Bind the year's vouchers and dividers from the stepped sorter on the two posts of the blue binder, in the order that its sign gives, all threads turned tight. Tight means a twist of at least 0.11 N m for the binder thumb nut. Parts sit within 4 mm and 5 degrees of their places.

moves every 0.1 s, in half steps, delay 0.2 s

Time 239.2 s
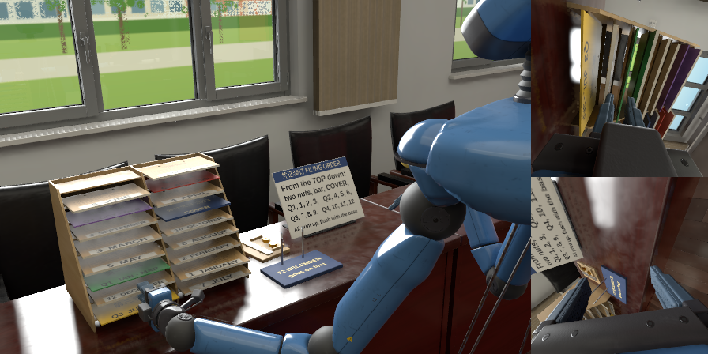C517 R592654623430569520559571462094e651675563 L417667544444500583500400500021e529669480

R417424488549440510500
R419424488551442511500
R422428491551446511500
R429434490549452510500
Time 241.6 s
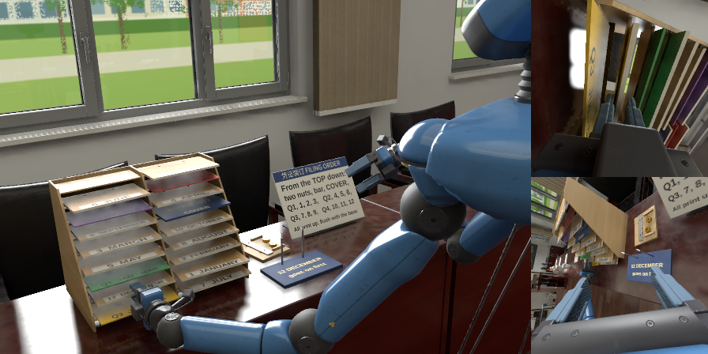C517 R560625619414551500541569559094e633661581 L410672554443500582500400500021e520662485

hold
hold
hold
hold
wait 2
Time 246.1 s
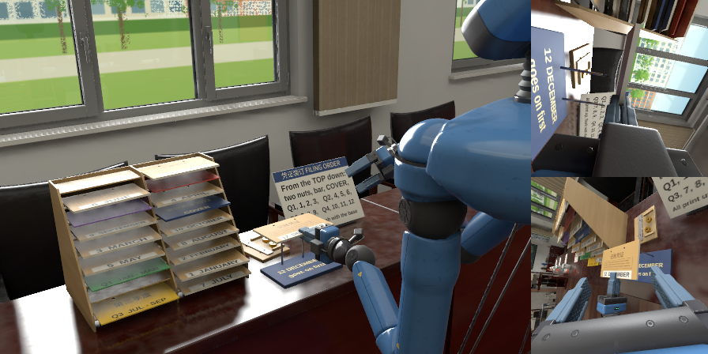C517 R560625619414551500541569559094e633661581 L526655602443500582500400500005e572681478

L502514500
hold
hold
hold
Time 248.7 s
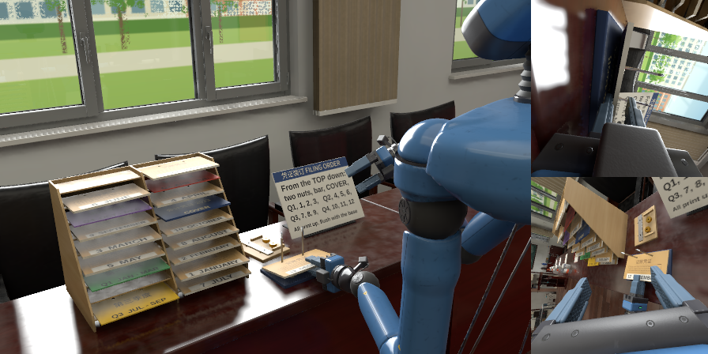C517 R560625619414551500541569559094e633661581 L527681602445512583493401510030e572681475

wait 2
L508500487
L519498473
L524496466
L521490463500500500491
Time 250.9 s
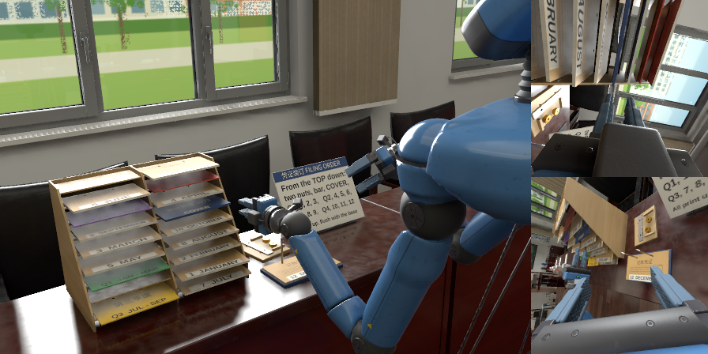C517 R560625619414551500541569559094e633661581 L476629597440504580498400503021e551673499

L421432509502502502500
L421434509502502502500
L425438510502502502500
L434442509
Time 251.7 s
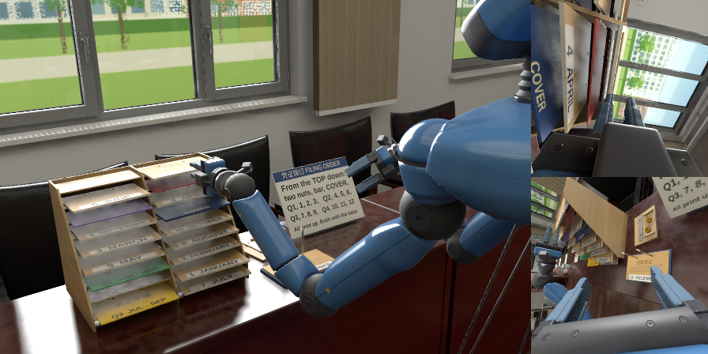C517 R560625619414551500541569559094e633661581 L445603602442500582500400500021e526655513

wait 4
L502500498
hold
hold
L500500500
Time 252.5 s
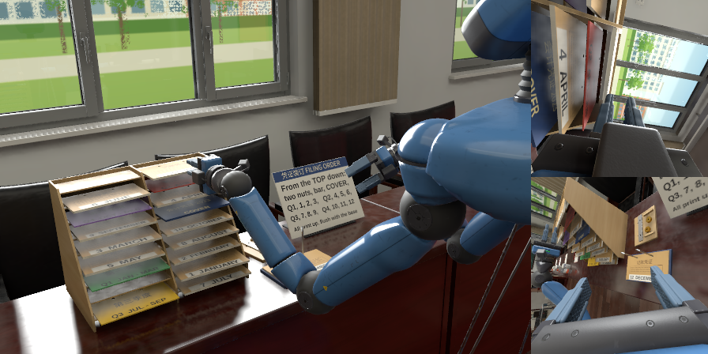C517 R560625619414551500541569559094e633661581 L445604602442500581500400500021e525655513

hold
L500502502
L493512507
L487520514
L482522521
L481520527
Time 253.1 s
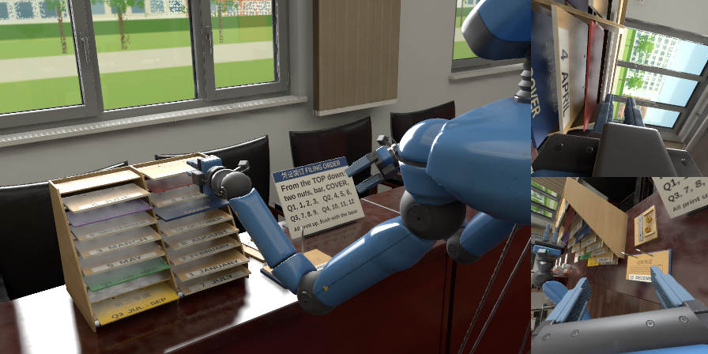C517 R560625619414551500541569559094e633661581 L444606603442500581500400500021e525655513

L481512527
L481504525
L484500524
L486500520
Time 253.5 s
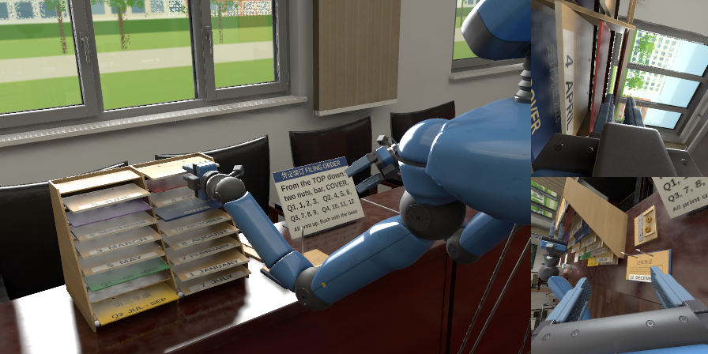C517 R560625619414551500541569559094e633661581 L440609609442500581500400500021e524652516

L492500513
hold
hold
L500498498498500502480
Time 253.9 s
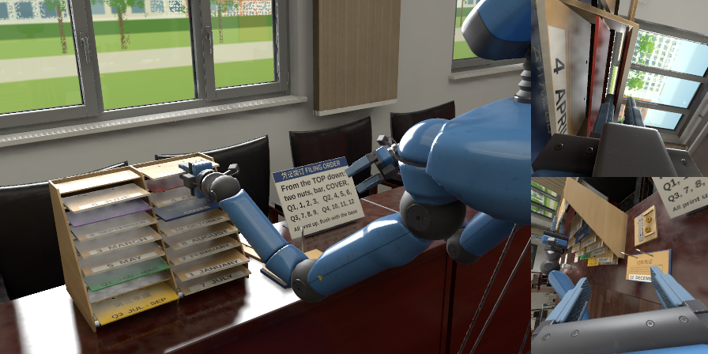C517 R560625619414551500541569559094e633661581 L437609613442500581500400500021e522649518

hold
L500498498500500500500
hold
hold
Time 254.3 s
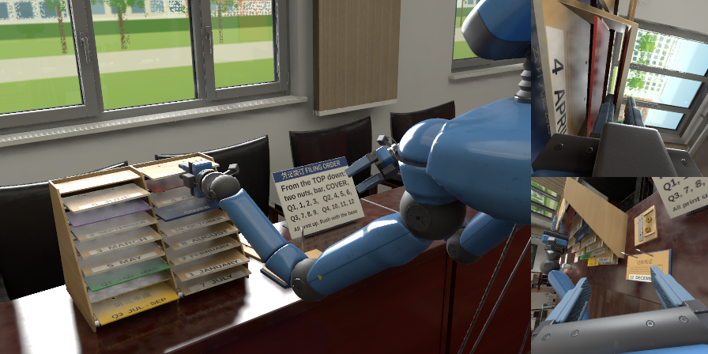C517 R560625619414551500541569559094e633661581 L437609612442500581500400500006e522649518

hold
hold
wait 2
L508498489
L518496477
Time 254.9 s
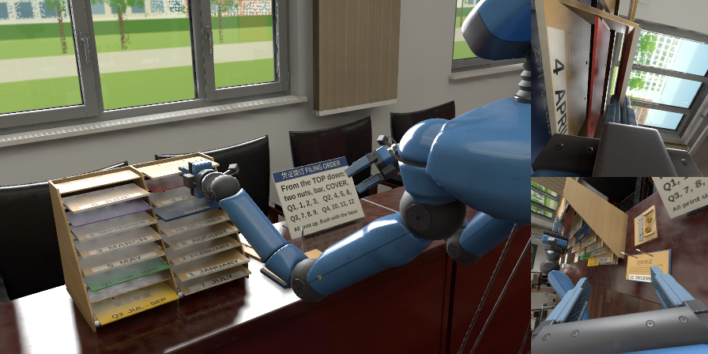C517 R560625619414551500541569559094e633661581 L437609612442500581500400500005e522649518

L527496460
L535496449
L543498438
L546498435
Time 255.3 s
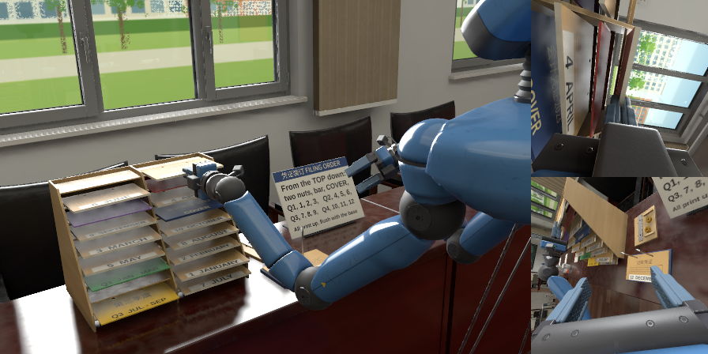C517 R560625619414551500541569559094e633661581 L443609604442500581500400501005e526655513

L542498442
L542502456
L555514475504500501500
L573526490506500503500
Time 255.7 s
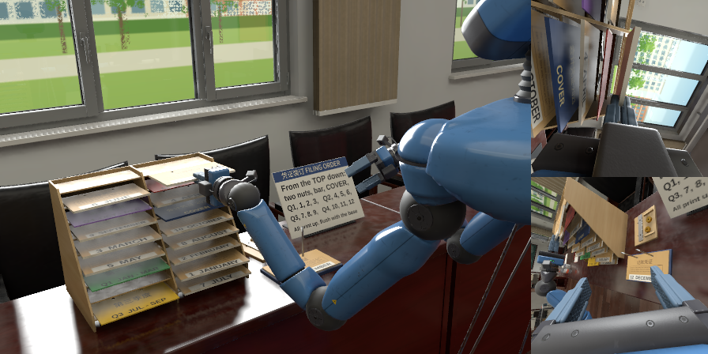C517 R560625619414551500541569559094e633661581 L454610591442500581500400500005e532663506

L587534499
L592540506
L592544510502502500500
L591546513
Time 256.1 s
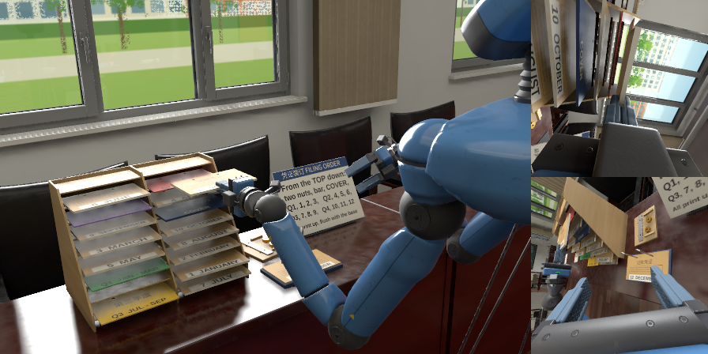C517 R560625619414551500541569559094e633661581 L471617591442498581501400498005e546672500

L589550515
L588552517
L588552519
L588552519498502500500
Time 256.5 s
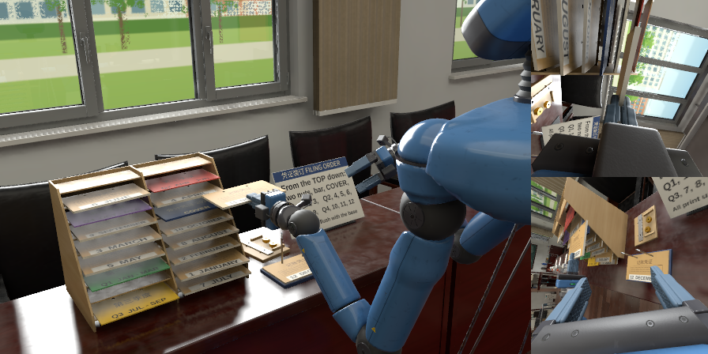C517 R560625619414551500541569559094e633661581 L491628594442497582501400498005e559677492

L586554519
L584558520498502500500
L582562520
L578562519500502500500
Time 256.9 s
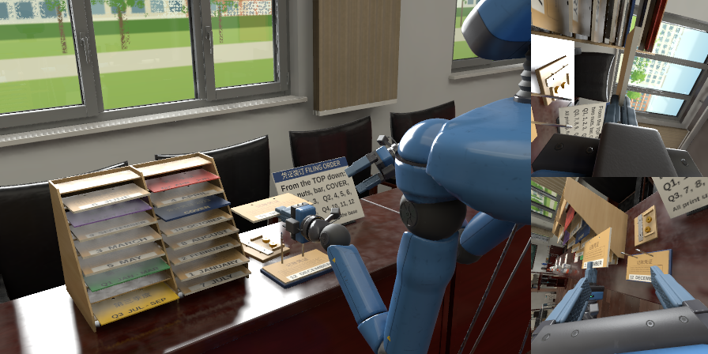C517 R560625619414551500541569559094e633661581 L513642599443499582501400499005e568680484

L568560516498504500500
L553552513
L529544507
L512532502
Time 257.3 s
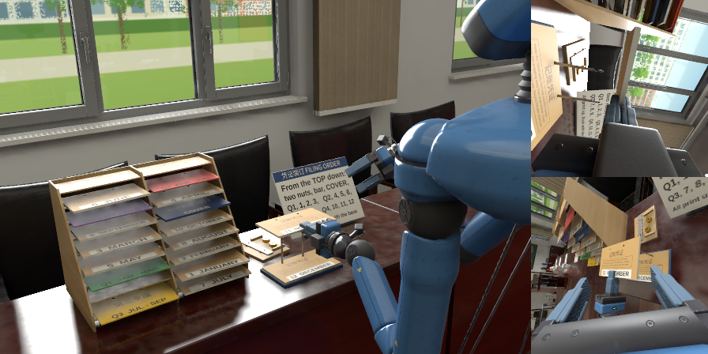C517 R560625619414551500541569559094e633661581 L525654602444500583501400500005e572681479

L504516501
L500504500
hold
hold
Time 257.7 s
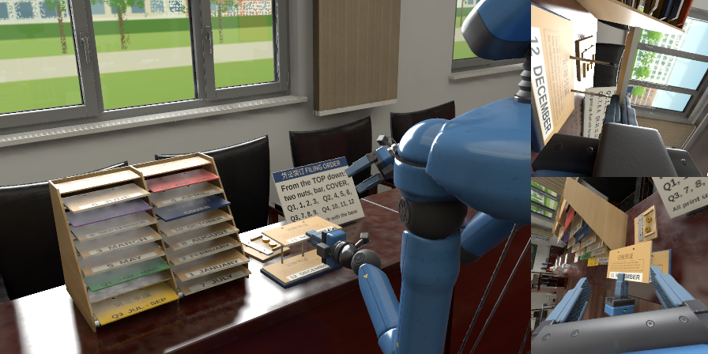C517 R560625619414551500541569559094e633661581 L527659602445500583500400500005e572681477

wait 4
L498498500
hold
L500498498
hold
L500502500
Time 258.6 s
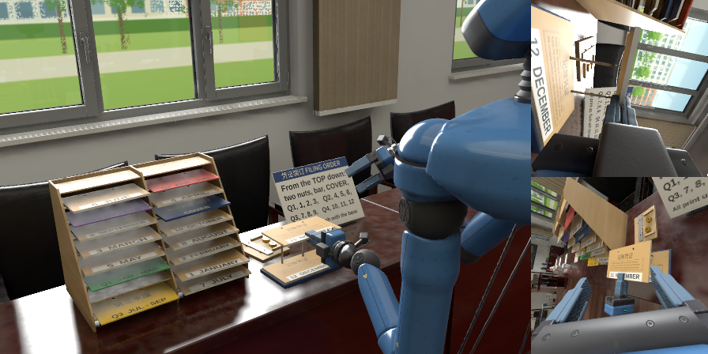C517 R560625619414551500541569559094e633661581 L527658602444500583500400500005e572681477

L498510502
L498518500502500498500
L500522500
L500528500
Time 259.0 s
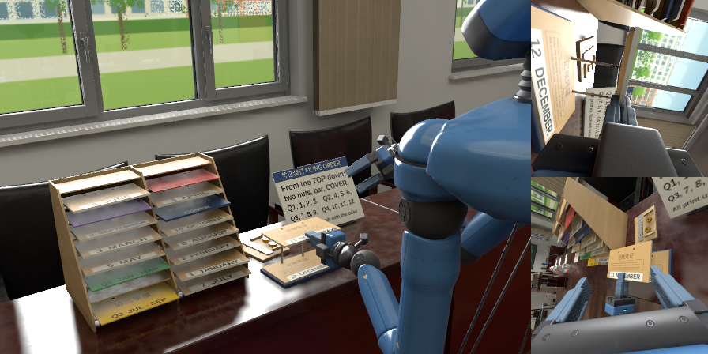C517 R560625619414551500541569559094e633661581 L526661602444500583500400500005e572681477

L500538500
L500548500
L500556500
L500554498496500497500
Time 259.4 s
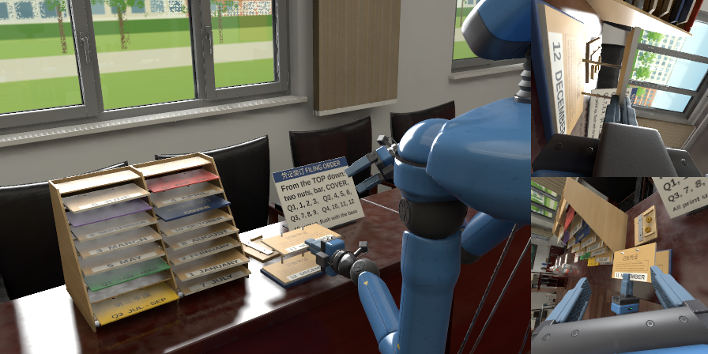C517 R560625619414551500541569559094e633661581 L526668602444500583500400500005e572681475

L500544500489500494500
L500530500485498491500
L502520500487500492500
L502512500493500495500
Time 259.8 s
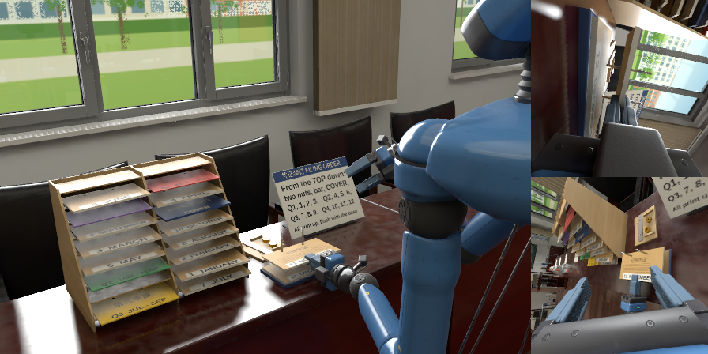C517 R560625619414551500541569559094e633661581 L526680602444508582496400507005e572681475

hold
hold
hold
L500498500500500500512
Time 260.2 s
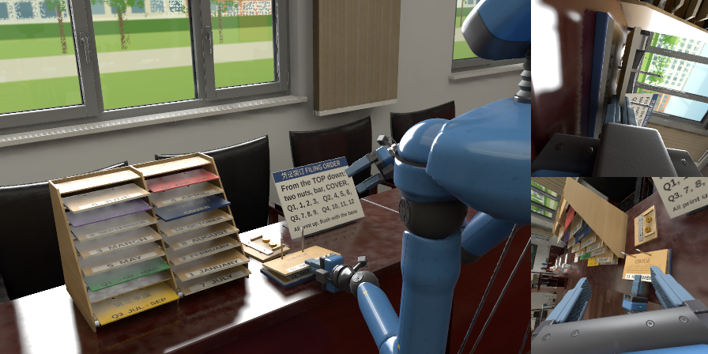C517 R560625619414551500541569559094e633661581 L526681602444512582493401510005e572681475

hold
hold
hold
hold
hold
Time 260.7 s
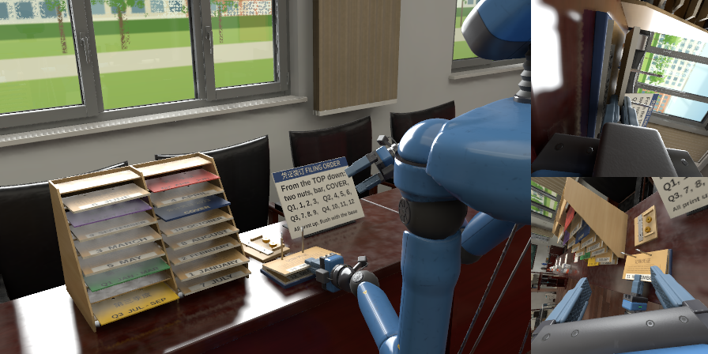C517 R560625619414551500541569559094e633661581 L526681602444512582493401510018e572681476

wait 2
L508498487
L517498474
L522498467
L520492465500500500503
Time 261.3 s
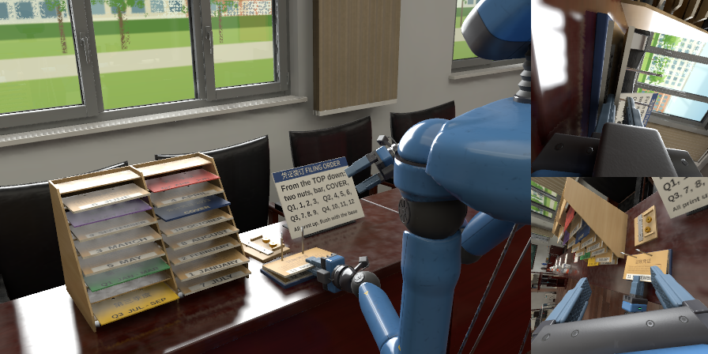C517 R560625619414551500541569559094e633661581 L528681600444512582493401510018e573681473

L500478464
L472466465502500500500
L442456472
L420452480502498502500
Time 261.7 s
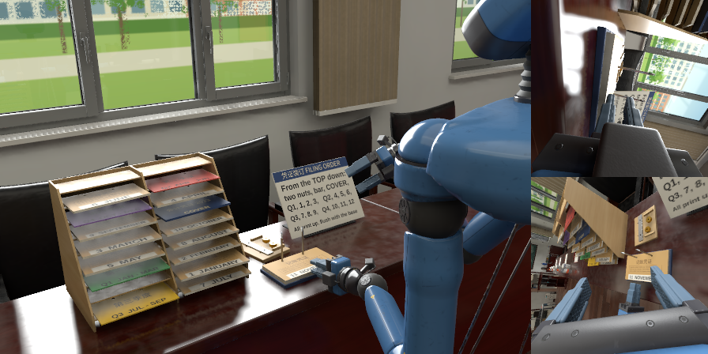C517 R560625619414551500541569559094e633661581 L528677592444512582493401510021e574681466

L413450487504498503500
L410452491504498503500
L410452493504496503500
L410454495504496503500
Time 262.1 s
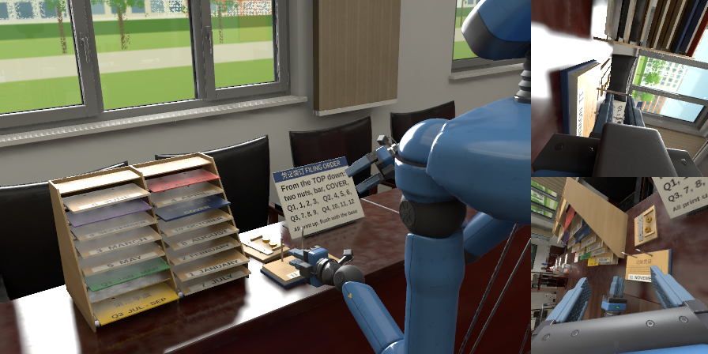C517 R560625619414551500541569559094e633661581 L509666589443509582494400507021e574681470

L410456495504498503500
L410456495
L410456495504500503500
L411456497504500503500
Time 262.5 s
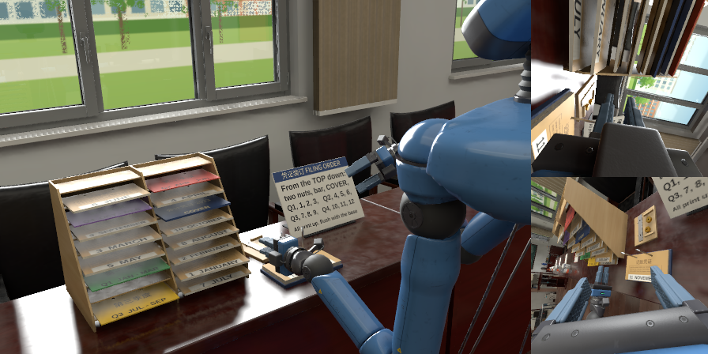C517 R560625619414551500541569559094e633661581 L486655587442506581496400504021e567680480

L411456497504500503500
L412456495504502503500
L416460496504502503500
L426462495
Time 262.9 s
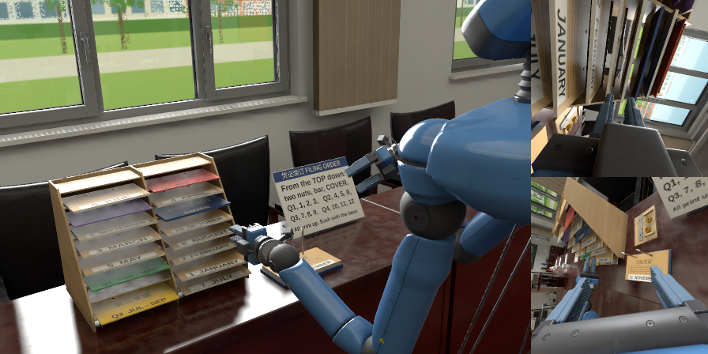C517 R560625619414551500541569559094e633661581 L466645587443502582499400501021e555677489

L446472497502500502500
L464482498502502502500
L482490499
L496496499
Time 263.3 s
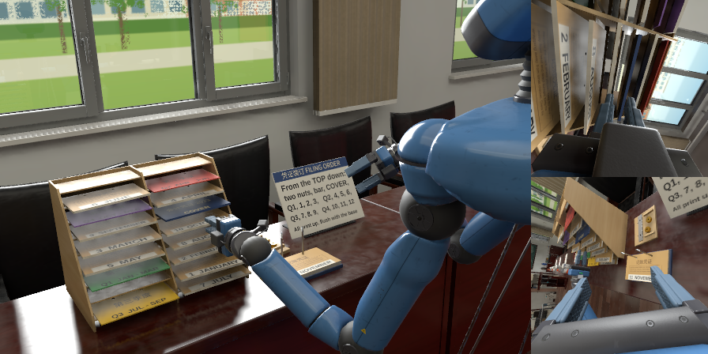C517 R560625619414551500541569559094e633661581 L455640586444500583500400500021e545674493

hold
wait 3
L502500500
hold
L500500500
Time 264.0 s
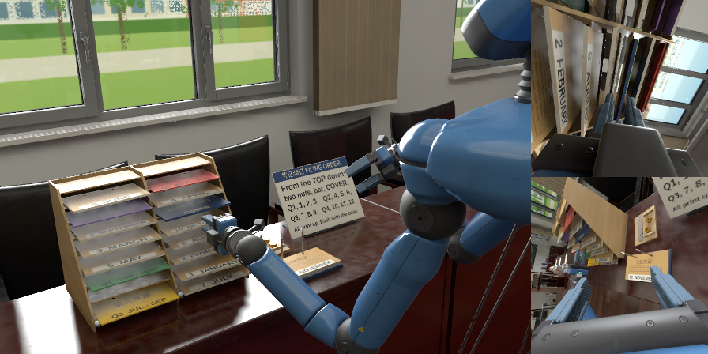C517 R560625619414551500541569559094e633661581 L455640586444500583500400500021e545673493

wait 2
L494510509
L489520518
L484522524
L481520525
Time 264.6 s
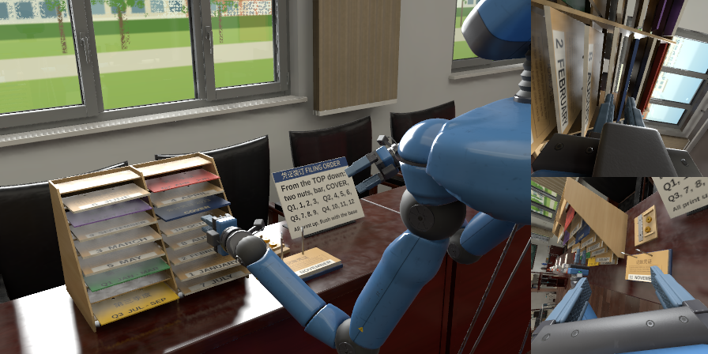C517 R560625619414551500541569559094e633661581 L454641588444500583500400500021e544673494

L483512528
L483504528
L484500524
L486498520
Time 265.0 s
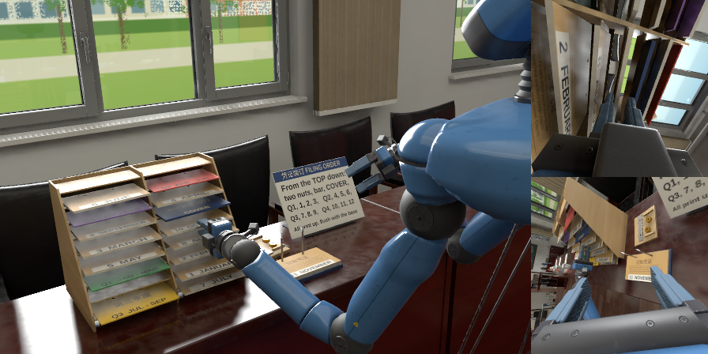C517 R560625619414551500541569559094e633661581 L449645595444500583500400500021e541671498

L492498511
hold
L500500498
L500500498500498500480
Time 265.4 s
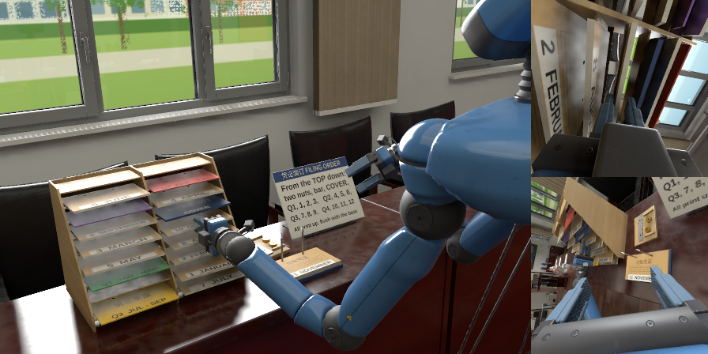C517 R560625619414551500541569559094e633661581 L447645598444500583500400500021e539669500

hold
L500500500500500500500
hold
L500498500
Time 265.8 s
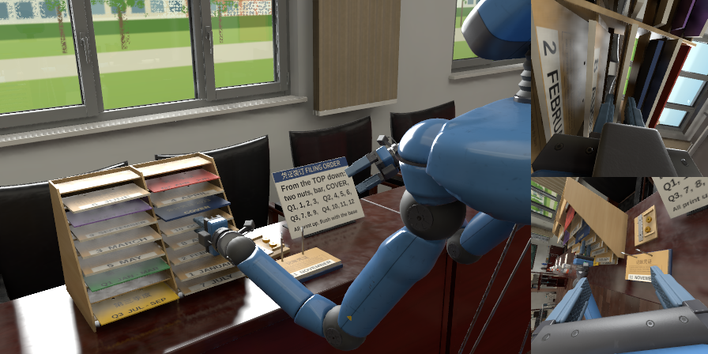C517 R560625619414551500541569559094e633661581 L447645597443500582500400500021e539669500

hold
hold
hold
hold
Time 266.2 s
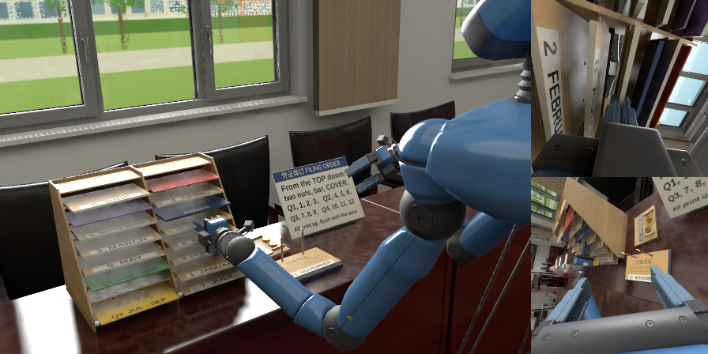C517 R560625619414551500541569559094e633661581 L447645597443500582500400500005e539669500

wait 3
L508496487
L517494474
L527496462
L535496451
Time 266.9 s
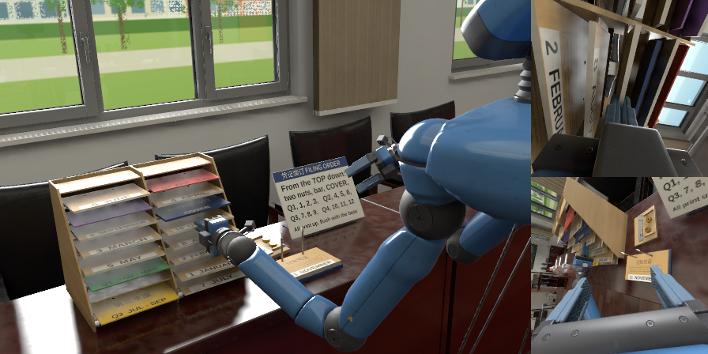C517 R560625619414551500541569559094e633661581 L449645595443500582500400500005e540670498

L543498440
L548498433
L545498437
L540498446
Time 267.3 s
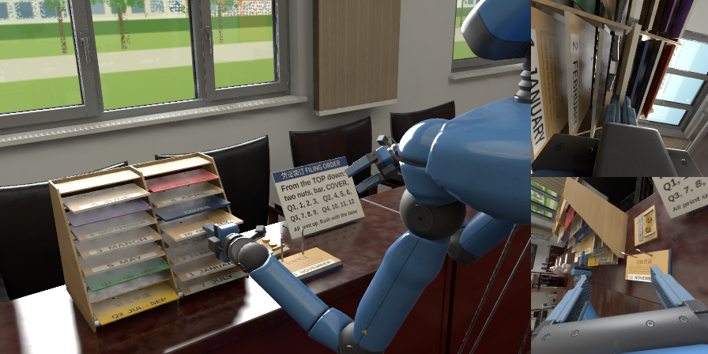C517 R560625619414551500541569559094e633661581 L458645582443500582500400500005e550676489

L546500469
L556502491500498500500
L573502514
L586502529500498500500
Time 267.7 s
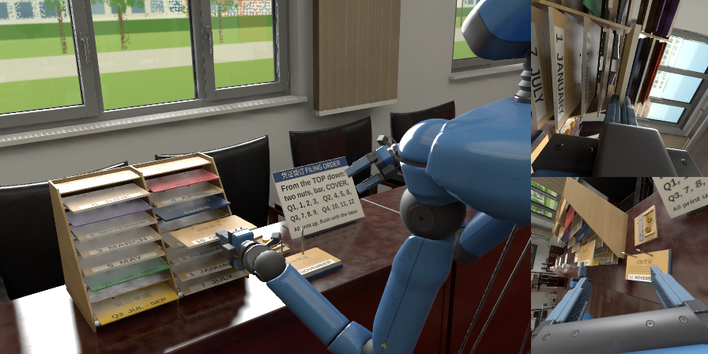C517 R560625619414551500541569559094e633661581 L471645575442501582499400501005e559679482

L593504536
L592506542
L590508544500502500500
L592510546500504500500
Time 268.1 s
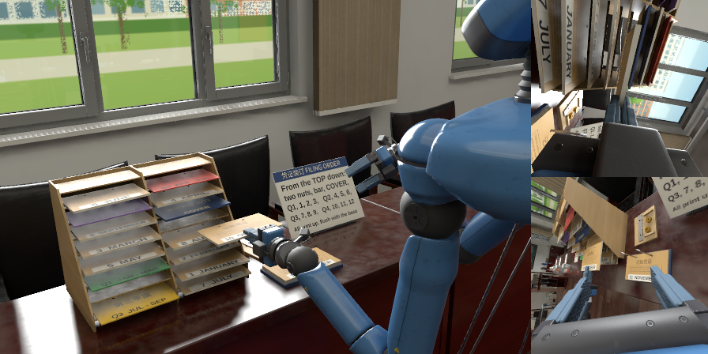C517 R560625619414551500541569559094e633661581 L489646582442501581499400501005e568680478

L591510548
L589514548
L587518547502502500500
L583520547502504500500
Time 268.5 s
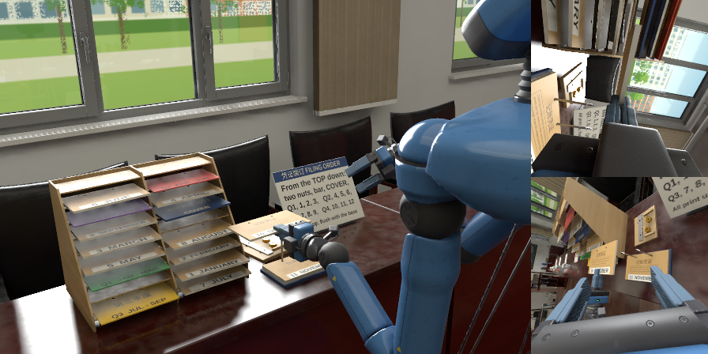C517 R560625619414551500541569559094e633661581 L509649592443501582499400501005e571681477

L574522541
L559524534
L535526520
L513526506
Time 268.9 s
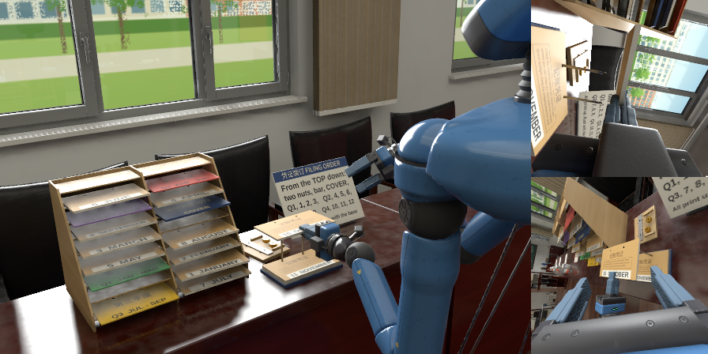C517 R560625619414551500541569559094e633661581 L526655602444501583499400500005e572681479

L502516500
L500504500
hold
L500498500502500502500
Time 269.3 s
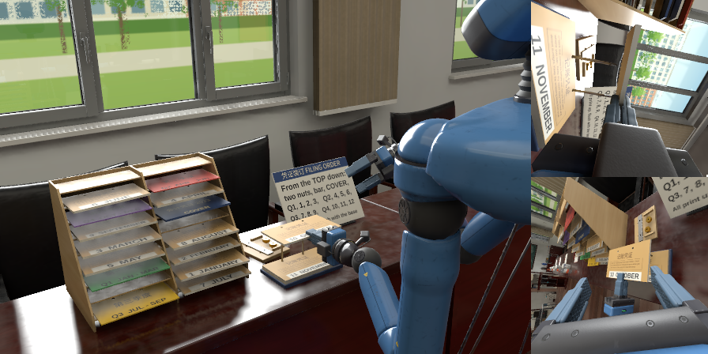C517 R560625619414551500541569559094e633661581 L527658602444501583499400500005e572681478

hold
hold
L498508498
L499516496500498500500
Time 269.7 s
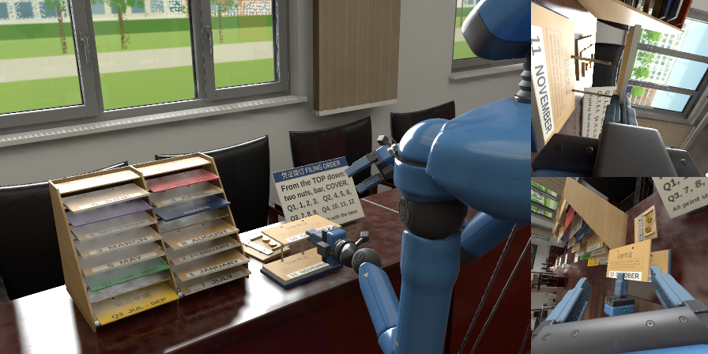C517 R560625619414551500541569559094e633661581 L527658602444500583500400500005e572681478

L499518496
L500522498
L500528500
L500536500
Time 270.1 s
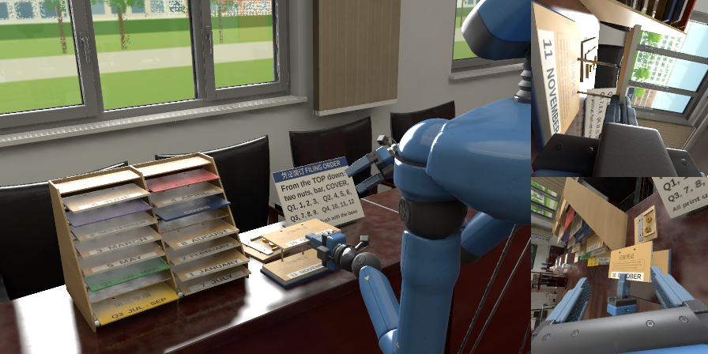C517 R560625619414551500541569559094e633661581 L527662602444500583500400500005e572681477

L500548500
L500558500
L500552500493500495500
L500538500485500491500
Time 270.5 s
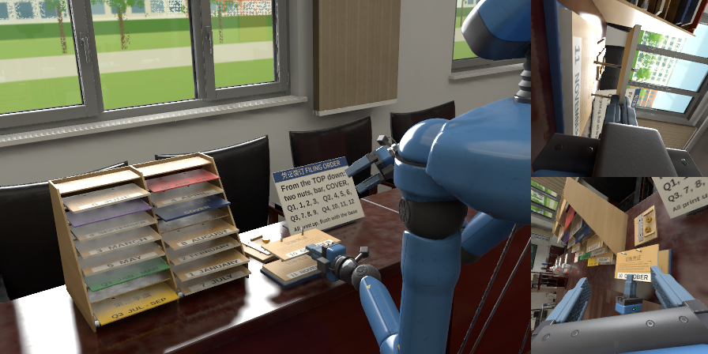C517 R560625619414551500541569559094e633661581 L527675602444501583499400501005e572681475

L500524500487500492500
L500516500491500492500
L500508500
L500502500498500500500
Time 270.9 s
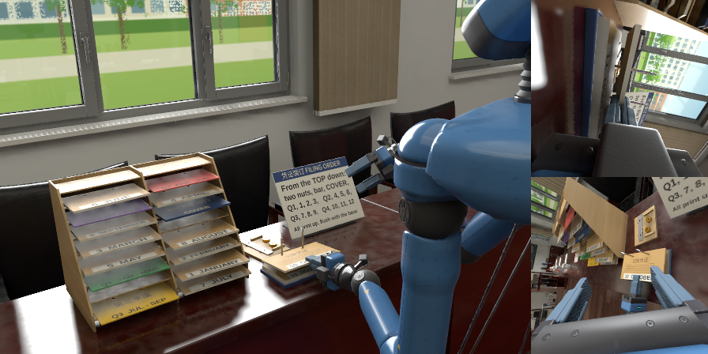C517 R560625619414551500541569559094e633661581 L527680602444511582494401509005e572681475

hold
hold
L500498498500500500512
hold
L500498500
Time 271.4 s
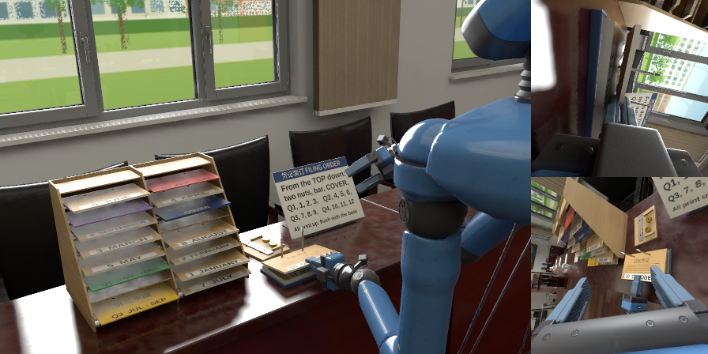C517 R560625619414551500541569559094e633661581 L527680602444512582493401510005e572681475

hold
hold
hold
hold
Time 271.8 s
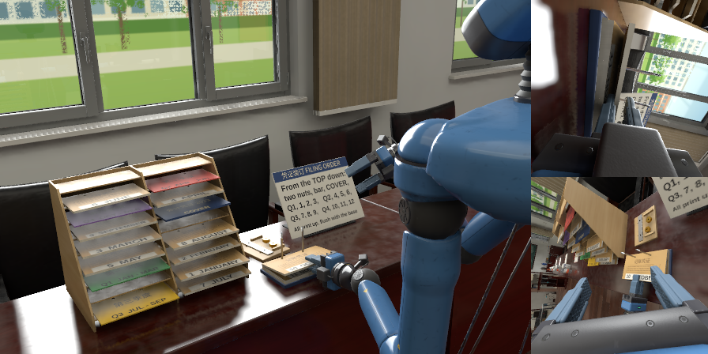C517 R560625619414551500541569559094e633661581 L527680602444512582493401510018e572681476

hold
L510500488
L519498473
L524496464
L521490459502500500503
L491476456
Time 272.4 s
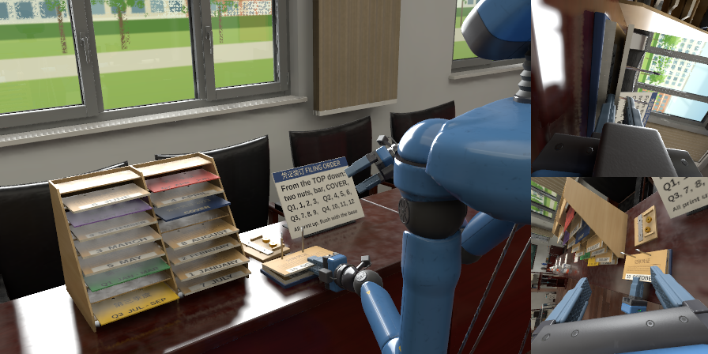C517 R560625619414551500541569559094e633661581 L530680597444512582493401510017e573681470

L455462456500498500500
L425456461
L410454468500496500500
L405454474502494500500
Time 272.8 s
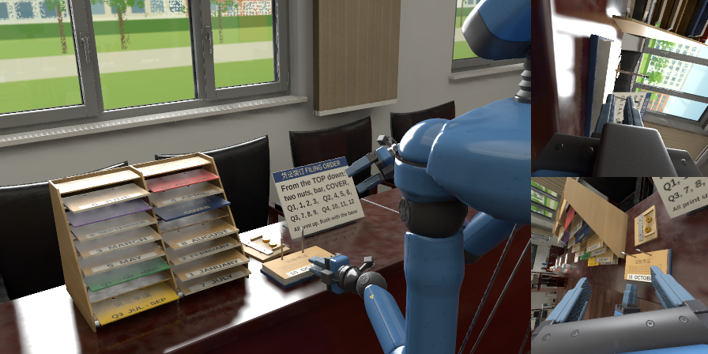C517 R560625619414551500541569559094e633661581 L525674589444512582493401510021e575681464

L403454475502494502500
L400456477502494502500
L402458479
L402460481502498500500
